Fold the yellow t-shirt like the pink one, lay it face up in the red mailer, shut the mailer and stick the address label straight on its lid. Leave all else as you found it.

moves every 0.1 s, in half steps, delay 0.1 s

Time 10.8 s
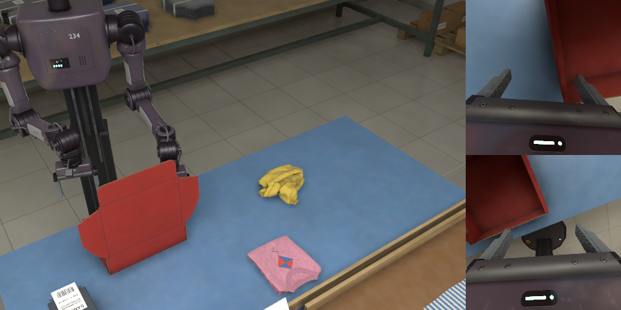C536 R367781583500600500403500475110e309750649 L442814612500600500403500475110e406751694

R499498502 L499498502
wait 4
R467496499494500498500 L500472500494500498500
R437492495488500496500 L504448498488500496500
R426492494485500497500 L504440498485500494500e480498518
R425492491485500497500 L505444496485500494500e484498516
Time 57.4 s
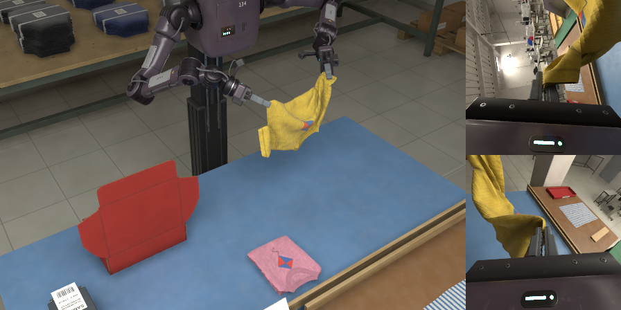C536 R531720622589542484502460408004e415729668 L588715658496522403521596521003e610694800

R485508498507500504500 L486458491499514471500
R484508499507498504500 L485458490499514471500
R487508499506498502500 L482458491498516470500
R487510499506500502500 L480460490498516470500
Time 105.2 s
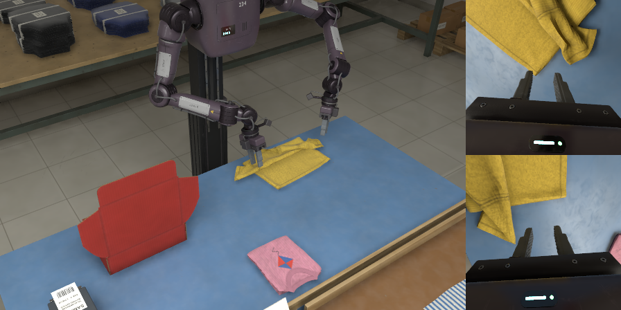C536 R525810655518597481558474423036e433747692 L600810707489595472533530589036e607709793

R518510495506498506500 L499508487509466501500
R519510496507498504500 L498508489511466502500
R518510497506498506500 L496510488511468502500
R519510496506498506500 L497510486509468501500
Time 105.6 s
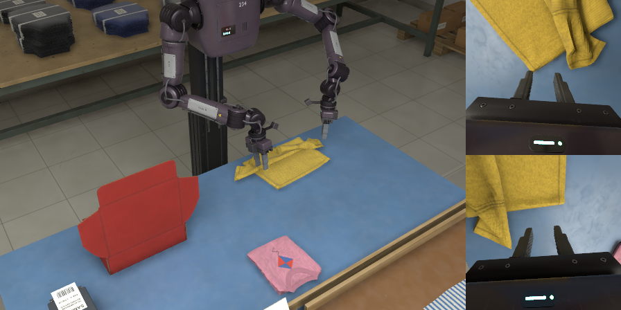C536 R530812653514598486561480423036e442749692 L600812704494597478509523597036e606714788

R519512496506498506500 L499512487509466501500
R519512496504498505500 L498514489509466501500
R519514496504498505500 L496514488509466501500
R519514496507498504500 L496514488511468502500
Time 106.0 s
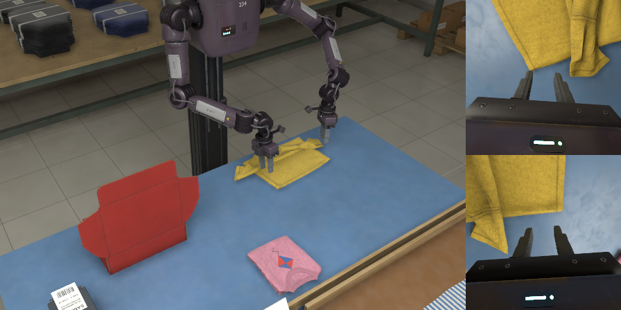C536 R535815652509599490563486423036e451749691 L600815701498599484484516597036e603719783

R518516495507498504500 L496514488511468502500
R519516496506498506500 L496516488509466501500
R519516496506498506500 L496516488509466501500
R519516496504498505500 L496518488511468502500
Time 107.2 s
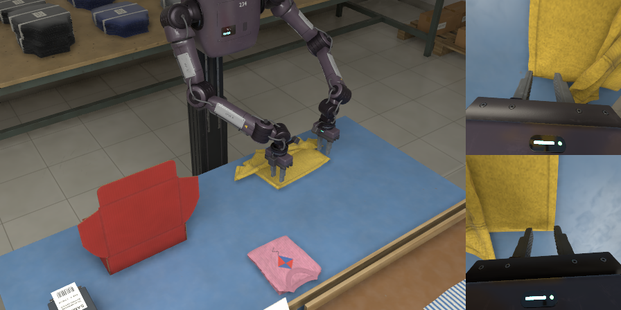C536 R545824650500600500566500425036e469743684 L599824695500600500434500575036e596729766

R497504501 L500504500
R492520505 L502520501
R489532507 L502532501
R491532506 L499532502
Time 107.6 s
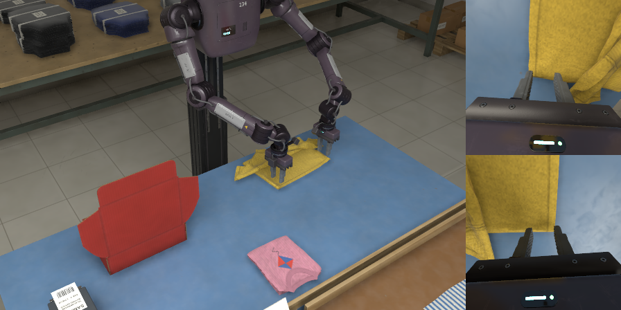C536 R545826650500600500566500425036e469743683 L600826695500600500434500576036e595729765

R495524504 L499524502
R496518502 L499518502
R496514502 L497512501
R497508501 L497508501
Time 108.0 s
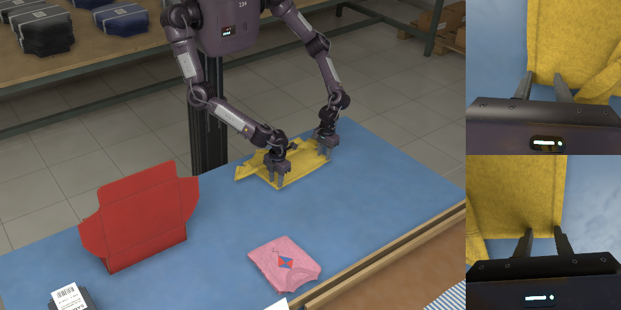C536 R544832651500600500566500425036e469742683 L600832695500600500434500576036e594731763

R497504501 L497504501
R496504502
hold
hold
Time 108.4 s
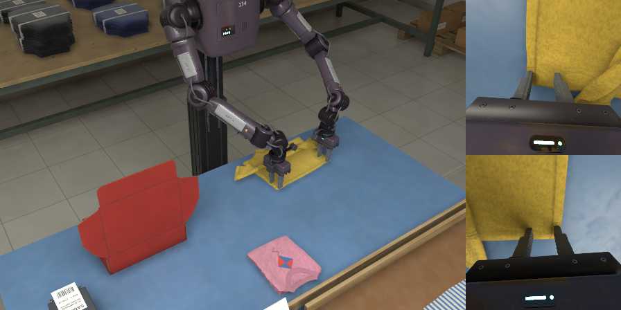C536 R544833651500600499566499425036e470742682 L600833695500600500435500576036e593731763

hold
R496504502500500500495 L497502501500500500495
hold
hold
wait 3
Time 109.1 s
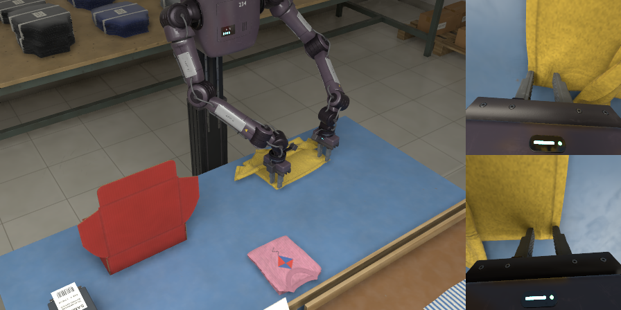C536 R544833651500600499566499425031e470742682 L600833695500600500435500576031e593731763

R496504502502500501494 L498502503500500500494
hold
R496504502500500500500
hold
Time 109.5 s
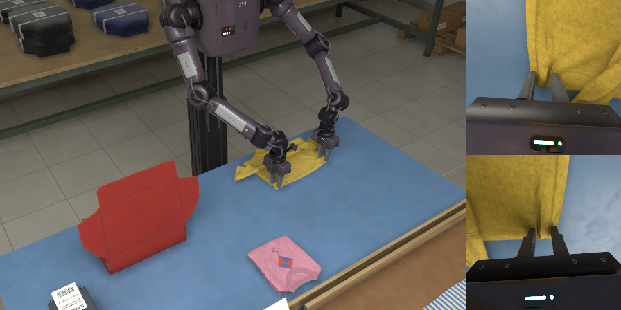C536 R544833651500600500566500425026e470742682 L600833694500600499435501576025e593731763

hold
R494504501500500500495 L498502503502500501495
hold
hold
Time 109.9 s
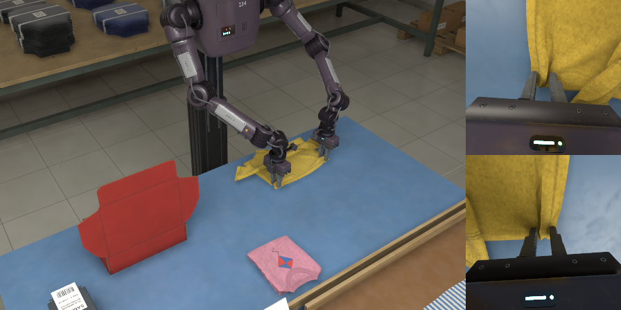C536 R544833651500600499566499425021e470742682 L600833695500600500435500576020e593731763

R494504501502500501495 L499502502500498500495
hold
R494504501500500500497 L498502503501500498497
hold
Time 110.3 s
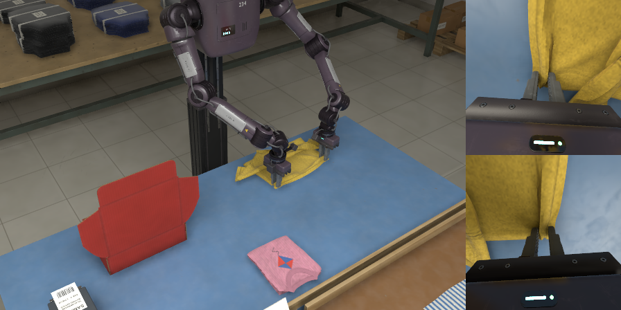C536 R544833651500600500566500425016e470742682 L600833694500600499434500575016e593731763

hold
R494504501500500500497 L498502503500500500497
hold
R494502501500500500497
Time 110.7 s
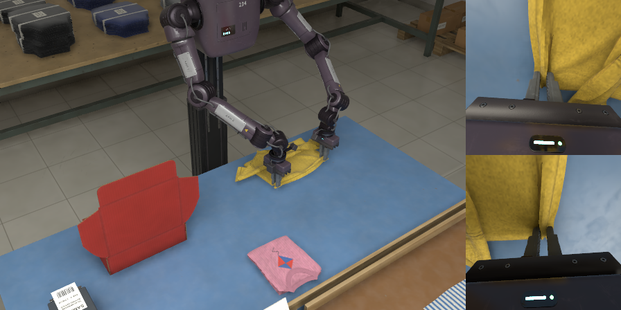C536 R544833651501600499566499425011e470742682 L600833694500600499435501576011e593731763

L498502503502500501497
R496504502502500501497 L498502503502500501497
L498502503500500500497
R494502501500500500504
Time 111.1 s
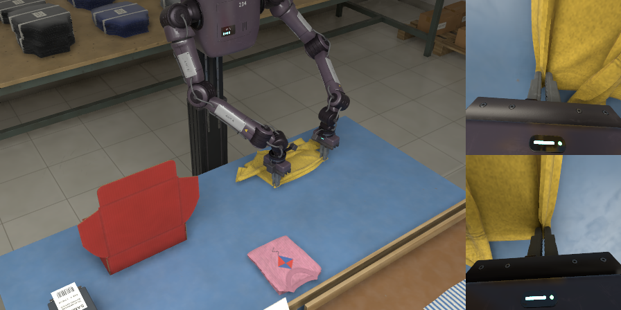C536 R544833651500600500566500425004e470742682 L600833694500600500435500576006e593731763

hold
hold
R496502502500500500495
hold
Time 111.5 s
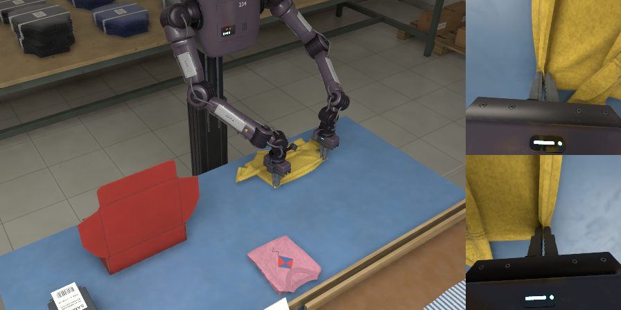C536 R544833651501600500566499425006e470742682 L600833694500600499435501576003e594731763

hold
L498500503
hold
hold
R490482505500504496500 L494480501496504502500
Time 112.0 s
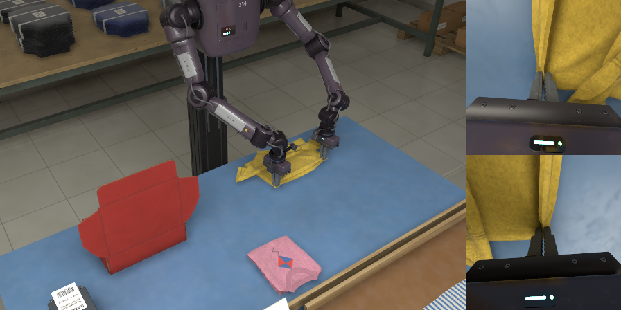C536 R544833651501600500566499425003e470742682 L600833695500600499435500576003e594731763

R486462508502508489500 L492458497491506504500
R484450506501510487500 L490448496486508503500
R483448508500510486500 L489448498486510503500
R481448507500510486500 L490448496488510504500
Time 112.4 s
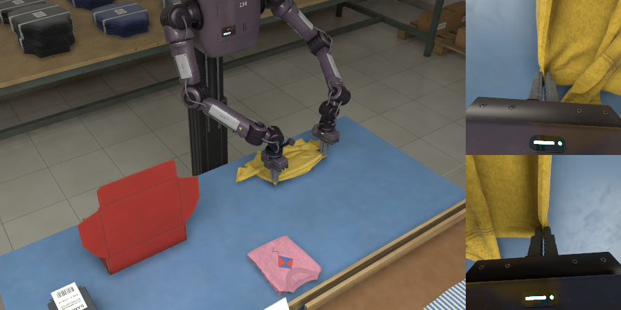C536 R542826652507600500562496422003e462746686 L599826694498600493438504578003e596729769

R482450505501508487500 L490450496488508504500
R482450505501508487500 L489448495488508504500
R481448507501508487500 L488448497487508506500
R479448508500506481500 L487448499481506507500
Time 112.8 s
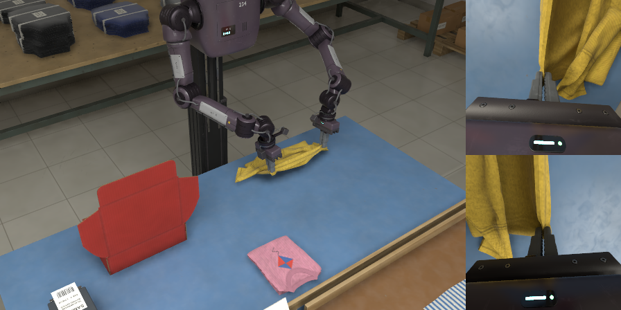C536 R539815653518598500556489418003e454749694 L597815693494599484443510582003e600725776

R477448509500502478500 L483446501479502508500
R475446513499500476500 L476444504477500509500
R473444513499500476500 L474444507476500508500
R471444512499500476500 L472444511476500508500
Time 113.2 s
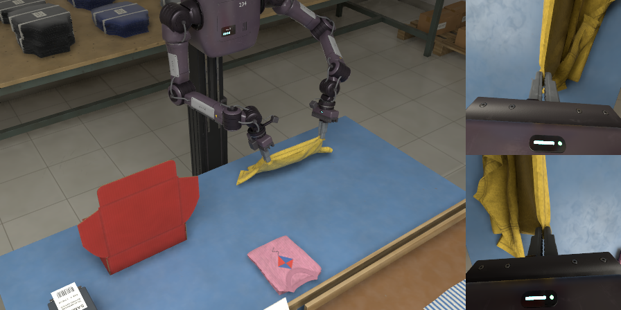C536 R534803655533594499552481417003e448751704 L594803693488594470444519581003e602719787

R471444512500500474500 L471444512476500511500e511450554
R471446512500500474500 L470444514476500511500
R471446512499500476500e473498521 L469442516476500508500
R472444511499500476500e451496502 L468442517476500508500
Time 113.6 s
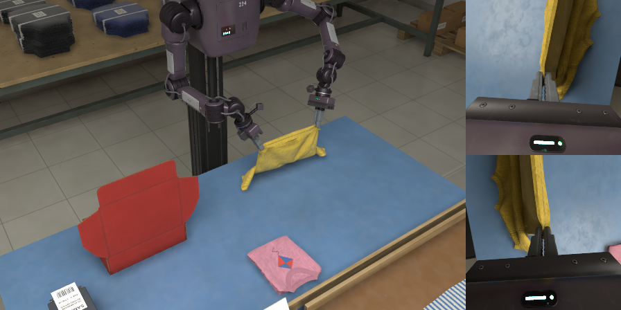C536 R528791658551586498547470417003e443751715 L588791696481586453442529576003e604708800

R472442511500500474500e433490493 L469442516477500509500
R472442511500500474500e425484491 L471442512477500509500
R474444507499500476500e424480492 L472442511477500509500
R479444508501500477500e427474489 L476442508477502509500
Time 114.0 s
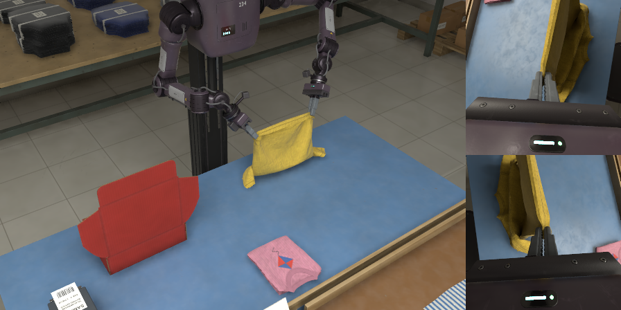C536 R522778661566575497540462417003e429749715 L582778699476575439440538570003e606691808

R479444508500500478500e433472490 L479442508479502508500
R480442506498498480500e453478503 L480442506481500507500
R480442506500500478500e470484517 L480442506481498507500
R480444506500500478500e466482516 L481444507481500507500
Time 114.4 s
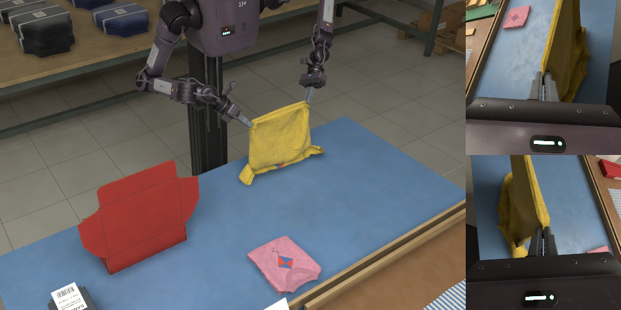C536 R518765662577564497534455417003e414744714 L577765701471563428438544565003e608672808

R480444509498500480500e460478510 L481444507481500507500
R481444507498500480500e470480514 L482442505481500507500
R481444504498500480500e484486521 L482442505481500507500
R482444505501500479500 L482444505481500507500
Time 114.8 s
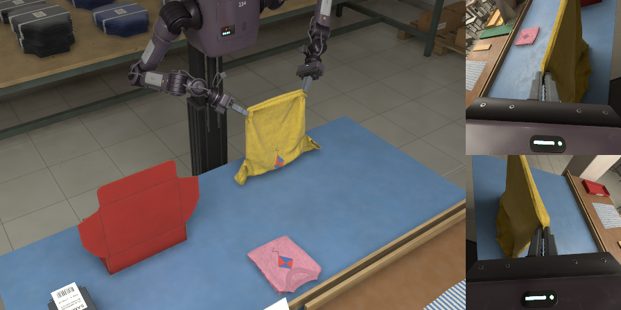C536 R514753664586551497527450417003e407739718 L573753702468551420435549558003e607659805

R482444505501500479500 L483444504480500509500
R483444504498500480500 L485444505480500509500
R486448503497500482500 L485446505482500505500
R490468501499500487500 L489466502489500502500
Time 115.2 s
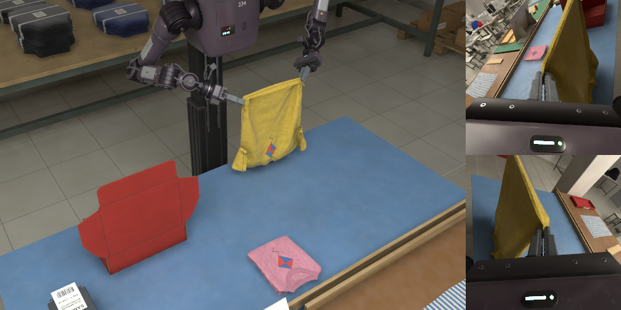C536 R511741664593538497519447418003e405737723 L570740703465537414432553551003e605652805

R494488501
hold
hold
hold
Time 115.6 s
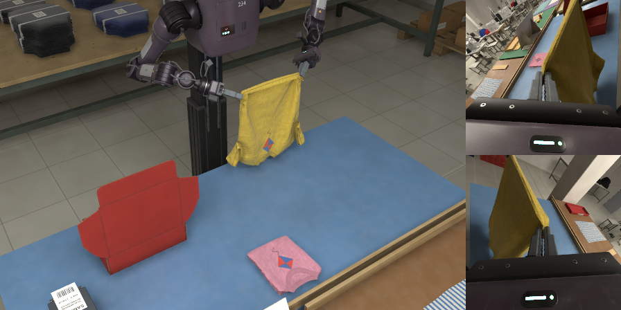C536 R510736665595532497516445418003e405737725 L569736703465533412431554548003e605650805

hold
hold
L496500502
hold
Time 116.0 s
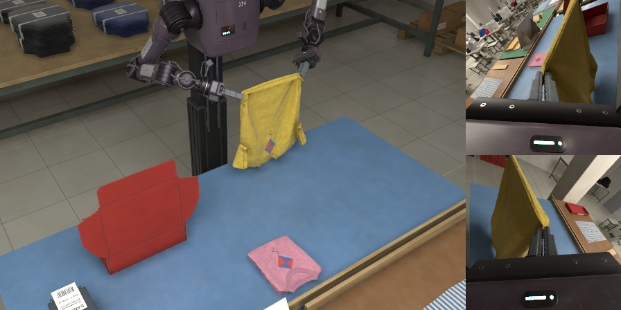C536 R510736665595533497516445418003e405737725 L569736703464533412431554548003e605650805

hold
hold
hold
hold
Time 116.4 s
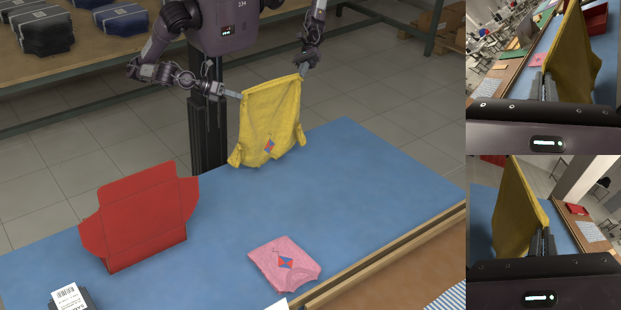C536 R510737665595533497516445418003e405737725 L569736703464533413431554548003e605650805

hold
hold
hold
hold
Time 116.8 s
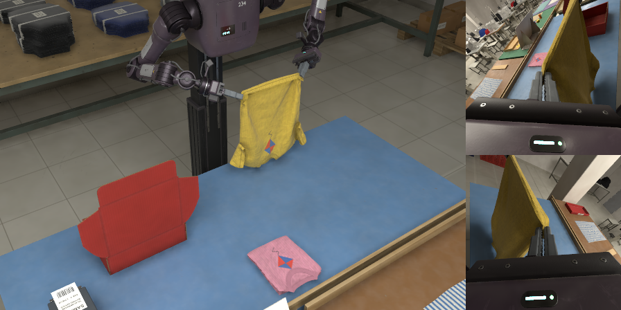C536 R510737665595533497516445418003e405737725 L568736703464533412431554548003e605650805

hold
hold
hold
hold
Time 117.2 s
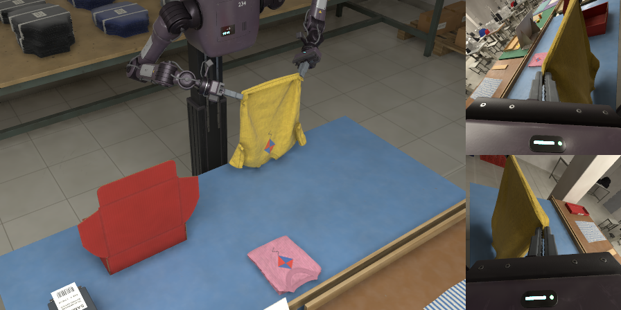C536 R510737665595533497516445418003e405737725 L569736703464533412431554548003e605650805

hold
hold
hold
hold
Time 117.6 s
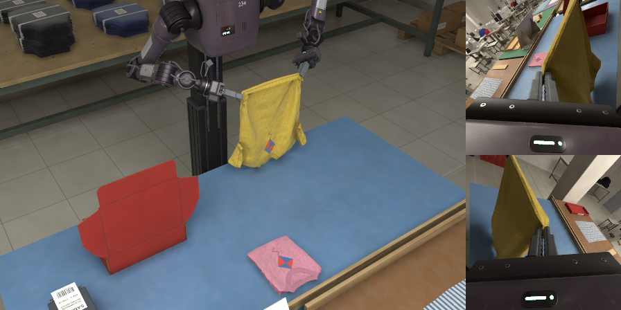C536 R510737665595533497516445418003e405737725 L568736703464533412431554548003e605650805

hold
hold
hold
hold
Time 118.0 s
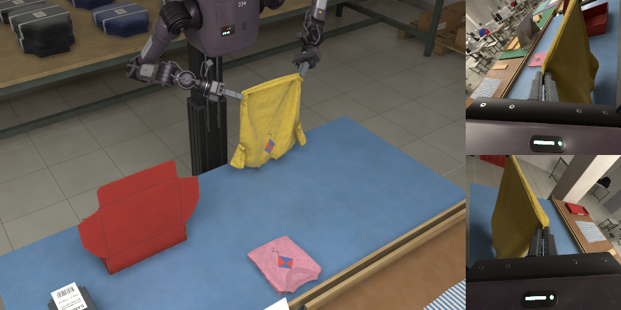C536 R510737665595533497516445418003e405737725 L569736703464533412431554548003e605650805

hold
hold
hold
hold
